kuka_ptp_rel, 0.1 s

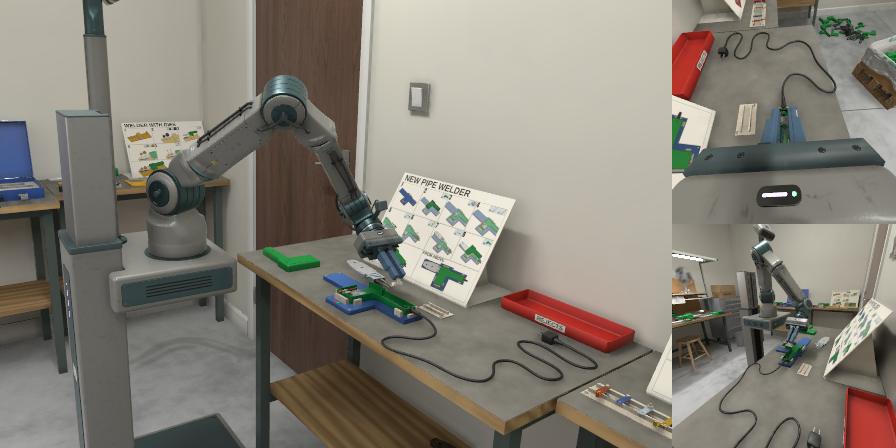R joints 61 49 41 115 70 -72 140, 465 -395 101, 2 -82 -57, -100 -4 2, 11. Torso joints 513. Base. Camera -381 -1398 575, 53 80 -26, 84 -54 4

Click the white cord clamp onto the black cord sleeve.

PTP_REL {A1 -0.26, A2 1.13, A3 -0.43, A4 -0.21, A5 -0.86, A6 -0.31, A7 0.76}
GRIP(0.0)
